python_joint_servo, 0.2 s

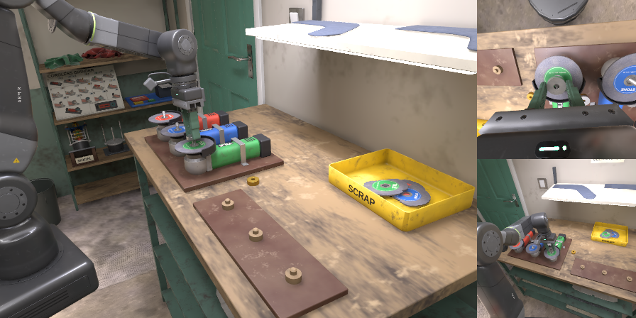R joints 4 24 86 -7 72 16, 501 -118 130, -3 -12 -99, 29 95 -12, 37. Torso joints 360. Base. Camera -54 -884 474, 62 67 -42, 71 -70 -7
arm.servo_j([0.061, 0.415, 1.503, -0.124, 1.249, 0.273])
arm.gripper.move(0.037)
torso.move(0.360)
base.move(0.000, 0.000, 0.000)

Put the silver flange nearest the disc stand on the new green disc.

arm.servo_j([0.102, 0.415, 1.496, -0.041, 1.235, 0.206])
arm.gripper.move(0.000)
